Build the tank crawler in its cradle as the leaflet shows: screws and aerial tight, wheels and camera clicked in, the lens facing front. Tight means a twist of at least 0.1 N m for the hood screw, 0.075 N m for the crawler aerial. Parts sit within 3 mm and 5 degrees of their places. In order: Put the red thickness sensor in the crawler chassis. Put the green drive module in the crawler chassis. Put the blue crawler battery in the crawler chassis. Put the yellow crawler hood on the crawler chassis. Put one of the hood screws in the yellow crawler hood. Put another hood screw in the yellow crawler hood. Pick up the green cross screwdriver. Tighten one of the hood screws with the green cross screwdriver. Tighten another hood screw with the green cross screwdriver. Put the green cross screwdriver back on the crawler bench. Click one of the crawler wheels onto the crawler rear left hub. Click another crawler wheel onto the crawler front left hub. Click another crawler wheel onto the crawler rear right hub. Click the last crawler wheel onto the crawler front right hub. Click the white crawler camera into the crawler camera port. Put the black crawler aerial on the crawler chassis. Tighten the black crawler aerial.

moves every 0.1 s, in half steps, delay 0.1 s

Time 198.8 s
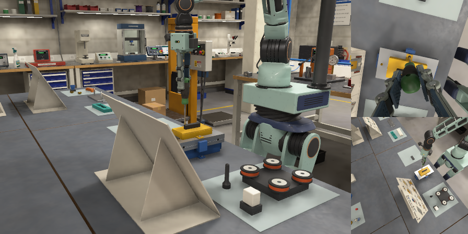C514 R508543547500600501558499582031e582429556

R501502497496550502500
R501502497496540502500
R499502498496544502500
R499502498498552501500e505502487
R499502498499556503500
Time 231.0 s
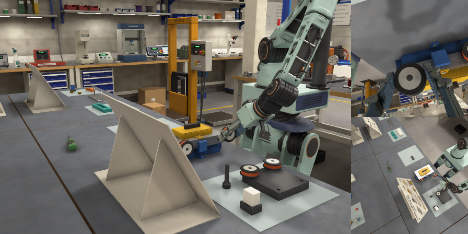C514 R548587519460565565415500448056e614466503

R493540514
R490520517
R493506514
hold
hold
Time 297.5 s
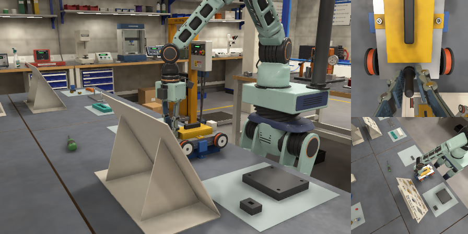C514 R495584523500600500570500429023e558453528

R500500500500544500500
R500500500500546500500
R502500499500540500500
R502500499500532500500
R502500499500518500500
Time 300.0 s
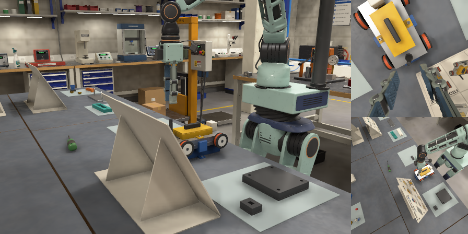C514 R495551523500600500531500405044e574442532

R500506500500476500500
R498508501500464500500
R498510501500452500500
R501510502500440500500
R502514499500430500500
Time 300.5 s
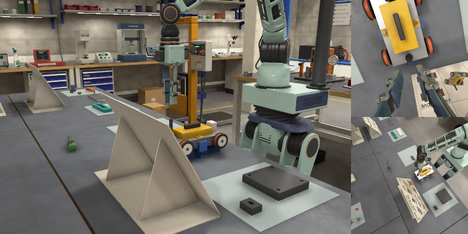C514 R495553523500600500555500417028e572441534

R500516500500420500500
R500518500500410500500
R500518500500402500500
R500518500500396500500
R500520500500392500500
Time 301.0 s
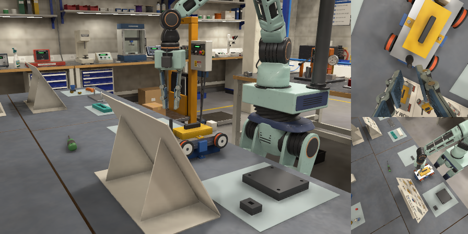C514 R495558523500600500598500482028e568441539

R501522502499392498500
R500522500497392499500
R500520500498392501500
R500520500500394500500
R500520500500392500500
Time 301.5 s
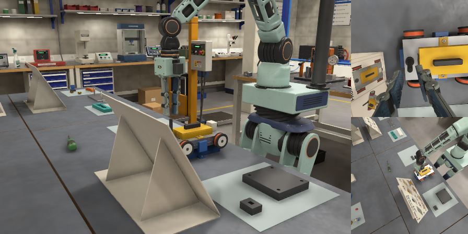C514 R495563523500600500566500575028e562441545

R498520501500392500500
R501520502500396500500
R500520500498402501500
R500518500500410500500
R500514500500418500500
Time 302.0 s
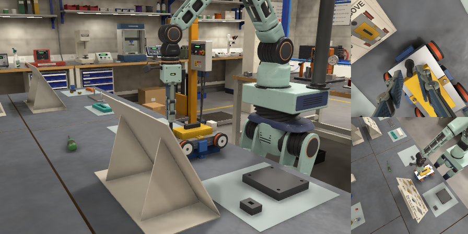C514 R495569523500600500472500596028e556442550

R500512500500430500500
R501512502500442500500
R500510500499454498500
R500506500499464498500
R498504501500476500472
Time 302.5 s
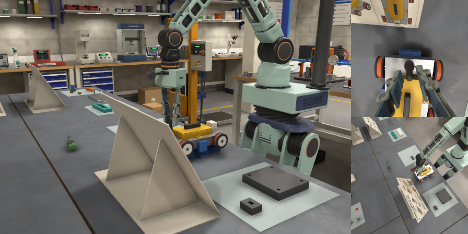C514 R495573523500600500420500560028e552443554

R500502500500488500500
R500502500500496500500
R500500500
hold
hold
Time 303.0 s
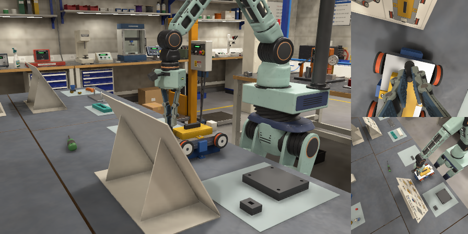C514 R495573523500600500413500550011e551444554

R498500501500504500500
R498500501500528500500
R498500501501556502500
R500500500501580502500
R500500500500598500500
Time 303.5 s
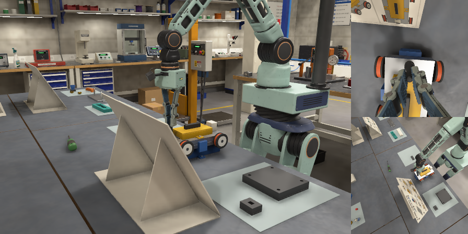C514 R495573523500600500426500567011e552444553

R500500500500604500500
R500500500500606500500
R500500500500604500500
R500500500500606500500
R502500499502606499500
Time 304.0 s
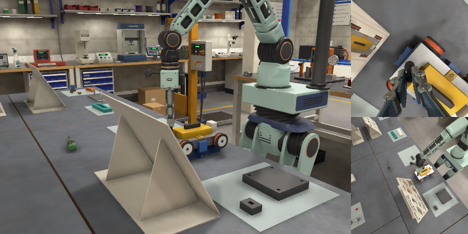C514 R495573523500600500514500599011e556444546

R501500497502606499500
R501500497500606500500
R499500498501606502500
R499500498500606500500
R499500498500606500500
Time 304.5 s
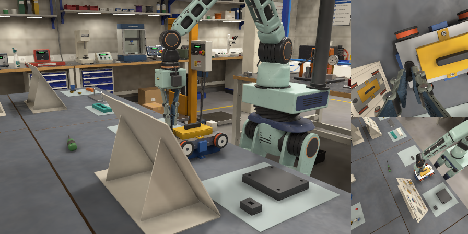C514 R496573523500600500591500541011e560445538

R498500501500606500500
R498502501502602499500
R500502500502588499500
R500502500501566502500
R501502502501538502500
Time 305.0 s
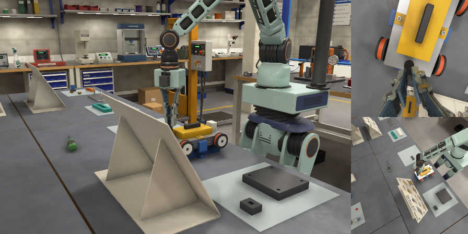C514 R495573523500600500586499449011e563448529

hold
hold
R500500500501500497525
hold
R500500500500500500500
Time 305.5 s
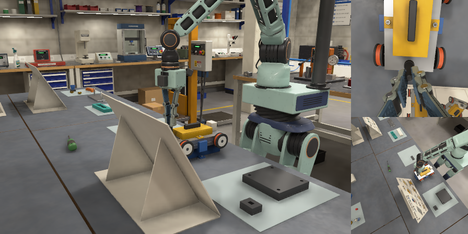C514 R495573523500600500576500436013e564449528

hold
R500500500
hold
R500504500
R500514500
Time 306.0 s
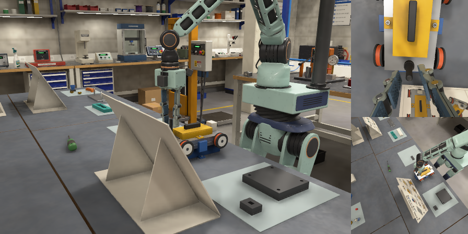C514 R495573523500600500576500436036e564449528

R498526501
R498532501
R500534500
R502534499
R500528500500500500464
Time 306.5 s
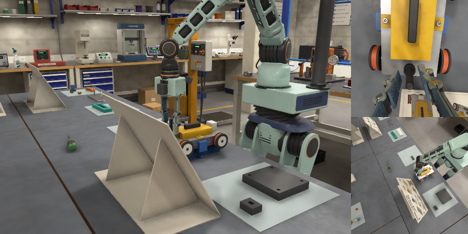C514 R495581523500600500576500436036e561452526

R500516500
hold
hold
hold
hold
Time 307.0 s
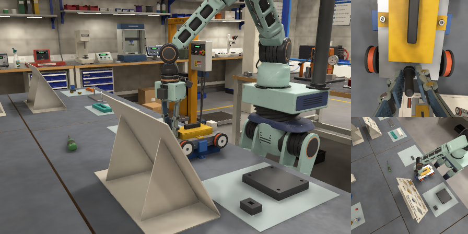C514 R495584523500600500576500436024e559454525

R500500500500502500500
R500500500500512500500
R500500500500522500500
R500500500500534500500
R500500500500542500500
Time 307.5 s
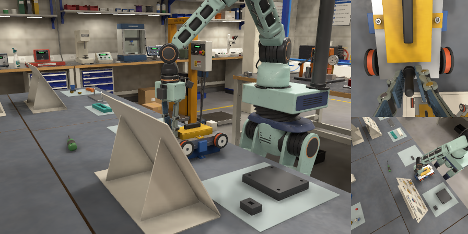C514 R495584523500600500569500428024e560455524

R500500500500544500500
R500500500500542500500
R500500500500536500500
R502500499500528500500
R502500499500518500500
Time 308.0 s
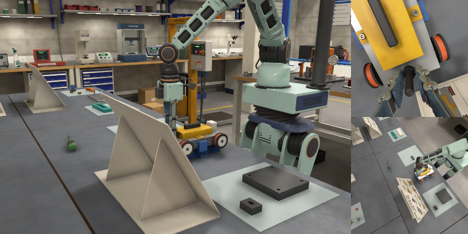C514 R495584523500600500539500408024e561457521

hold
R499500498500502500500
hold
R499500498500500500520
hold
R500500500
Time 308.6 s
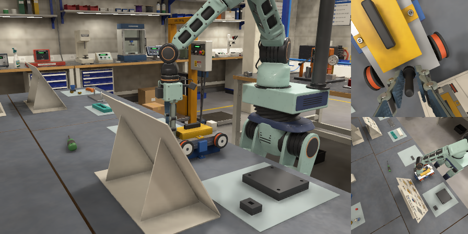C514 R495584523500600500534500406027e562457521

hold
R501496502
R500474500
R500450500
R500424500
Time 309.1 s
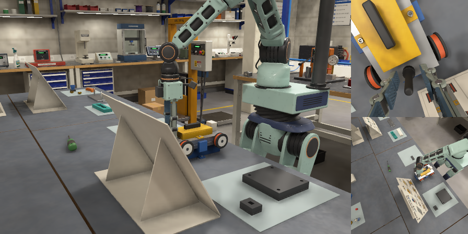C514 R495582523500600500534500406044e563456521

R500410500
R500406500
R500412500
R500428500
R501448502
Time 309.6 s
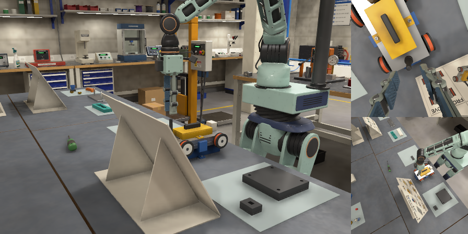C514 R495558523500600499534499406044e572446528

R498474501502500499500
R499492498
R500500500
hold
hold
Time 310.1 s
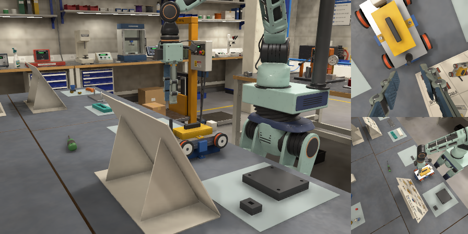C514 R495551523500600500534500406044e574443529

hold
hold
hold
hold
hold
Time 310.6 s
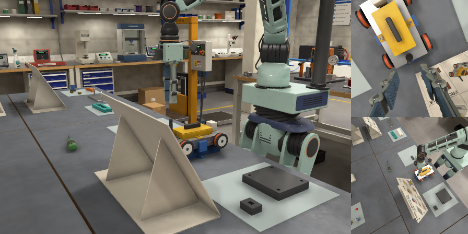C514 R495551523500600500534500406044e574443529

hold
hold
hold
hold
hold
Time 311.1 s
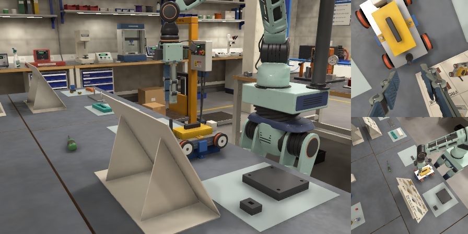C514 R495551523500600500534500406044e574443529

done
